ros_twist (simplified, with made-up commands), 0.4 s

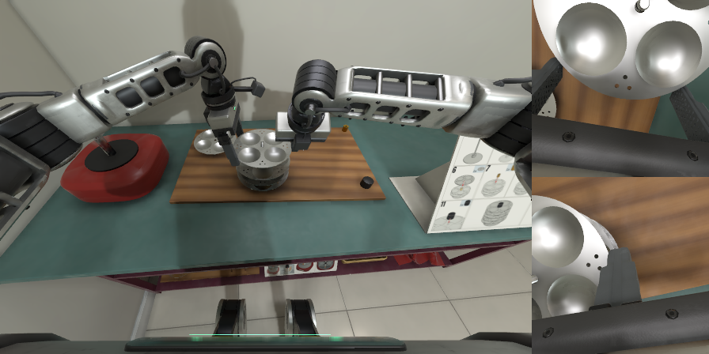R 486 -79 141, 42 -2 -91, -3 -100 1, 0. L 492 77 140, 0 -16 -99, -100 1 0, 110. Base. Head 0 50. Camera 117 0 453, 64 0 -76, 0 -100 0

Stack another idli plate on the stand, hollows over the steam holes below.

right_twist: {linear: {x: 0.000, y: -0.007, z: -0.049}, angular: {x: 0.00, y: 0.00, z: 0.00}}
right_gripper: {position: 0.000}
left_twist: {linear: {x: -0.001, y: 0.007, z: -0.049}, angular: {x: 0.00, y: 0.00, z: 0.00}}
left_gripper: {position: 0.109}
cmd_vel: {linear: {x: 0.000, y: 0.000}, angular: {z: 0.000}}
head: {pan: 0.00, tilt: 0.00}
